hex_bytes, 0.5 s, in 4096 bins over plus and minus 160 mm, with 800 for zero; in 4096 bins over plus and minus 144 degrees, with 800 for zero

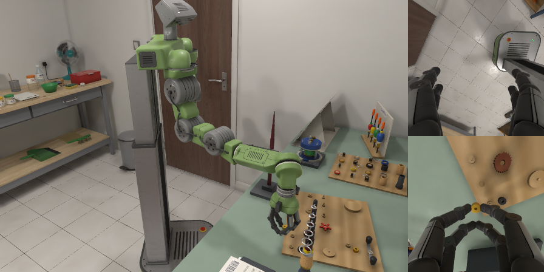R 257 742 833, 1 100 -1, 74 -1 -67, 13, tips 19 -14 146, 18 14 146, -18 5 146, -18 -6 146. L -156 696 1884, 0 100 0, 2 0 -100, 126, tips 18 74 147, 18 -74 147, -18 -74 147, -18 74 147. Base. Camera 820, -1 41 91, 100 3 0

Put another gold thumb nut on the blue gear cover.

9105977157FF8004D0FFF8008008008008008008008008008008008007FD7FC802800800800000800800800800800800800800800800800800800800800
